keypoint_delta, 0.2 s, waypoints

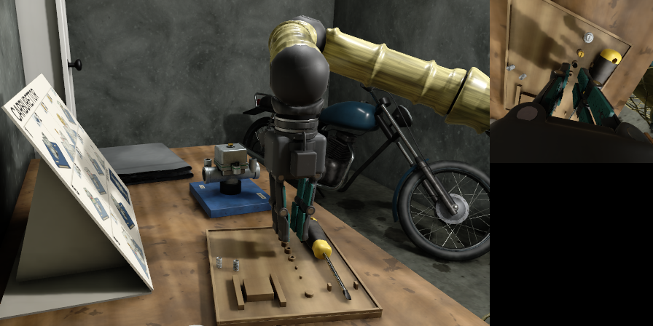R 75 286 630, -1 100 0, 97 1 24, 17. Camera 1164, 0 28 96, 100 -1 0

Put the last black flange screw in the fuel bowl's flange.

R500501500500500499500500499
